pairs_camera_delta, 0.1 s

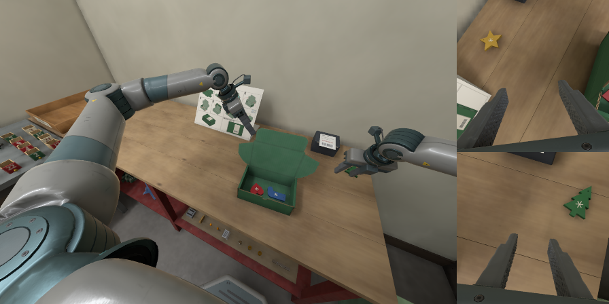R 489 83 640, 13 39 91, 95 22 -23, 47. L 97 -116 684, 53 54 65, 14 70 -70, 77. Base. Head 26 43. Camera 594, 0 -73 -69

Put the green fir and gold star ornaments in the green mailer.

R: position x=+73 y=-21 z=+31 rotation rx=+0.5 ry=+16.4 rz=+14.7 | L: position x=+55 y=-4 z=+62 rotation rx=+1.4 ry=-5.6 rz=-8.7 | base forward=+0 left=+0 turn_left=+0.0
